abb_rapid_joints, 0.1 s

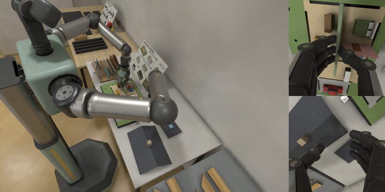R joints 107 51 -118 117 -72 3 113, 462 -262 160, 0 0 -100, 75 66 0, 49, tips 0 -34 145, 23 32 146, 0 33 147, -23 33 147. L joints 95 26 -119 95 -67 6 -30, 499 162 70, -10 5 -99, 99 -14 -10, 0, tips 0 10 144, 23 -7 146, 0 -7 146, -23 -7 146. Torso joints 805. Base. Camera 45 -717 995, 42 54 -73, 83 -55 7
T_ROB_R: MoveAbsJ [106.9,50.5,-117.7,117.1,-72.0,3.0,113.0], vmax, fine, tool0;
T_ROB_R: g_MoveTo 49.2;
T_ROB_R: Set_thumb [0.0,-34.0,144.9];
T_ROB_R: Set_index [23.0,32.2,146.4];
T_ROB_R: Set_middle [0.0,32.9,146.6];
T_ROB_R: Set_ring [-23.0,32.6,146.6];
T_ROB_L: MoveAbsJ [94.6,26.1,-119.5,95.4,-66.8,5.7,-29.7], vmax, fine, tool0;
T_ROB_L: g_MoveTo 0.0;
T_ROB_L: Set_thumb [0.0,9.7,144.1];
T_ROB_L: Set_index [23.0,-7.4,146.4];
T_ROB_L: Set_middle [0.0,-7.4,146.5];
T_ROB_L: Set_ring [-23.0,-7.4,146.2];
Set_torso [804.8];
Set_base [0.0,0.0,0.0];

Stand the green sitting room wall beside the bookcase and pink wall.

T_ROB_R: Set_thumb [0.0,-33.6,144.8];
T_ROB_R: Set_index [23.0,32.1,146.2];
T_ROB_R: Set_middle [0.0,33.3,146.6];
T_ROB_R: Set_ring [-23.0,32.7,146.5];
T_ROB_L: MoveAbsJ [94.0,25.8,-119.7,94.7,-66.4,5.3,-30.0], vmax, fine, tool0;
T_ROB_L: Set_thumb [0.0,-8.2,134.4];
T_ROB_L: Set_index [23.0,2.8,141.7];
T_ROB_L: Set_middle [0.0,3.4,141.8];
T_ROB_L: Set_ring [-23.0,2.7,141.5];
Set_base [0.0,0.1,0.0];
